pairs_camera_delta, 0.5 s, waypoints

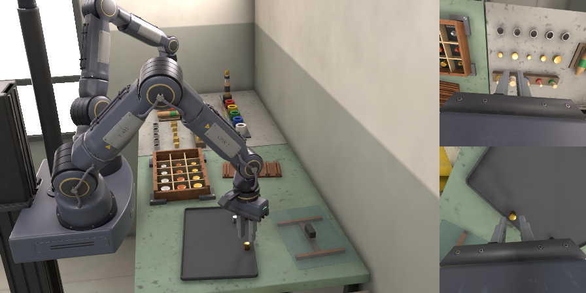R 74 240 1328, 3 90 43, -79 -24 56, 24. L -191 -183 1927, 3 90 43, -13 -42 90, 14. Base. Camera 840, -3 -90 -43

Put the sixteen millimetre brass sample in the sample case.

R: position x=+1 y=+21 z=+11 rotation rx=+0.1 ry=+0.0 rz=+0.0 | L: position x=+0 y=+0 z=+0 rotation rx=+0.1 ry=-0.1 rz=+0.0 | base forward=+0 left=+0 turn_left=+0.0
